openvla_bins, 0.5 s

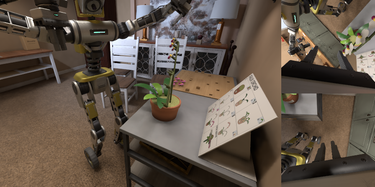R -309 -178 508, 10 92 37, -27 38 -88, 19. L 158 -416 732, -64 77 1, 77 64 4, 64. Base. Camera 1244, 0 -89 -46

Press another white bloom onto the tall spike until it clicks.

128 128 128 128 128 128 45 170 187 100 137 134 128 148 128 128 128
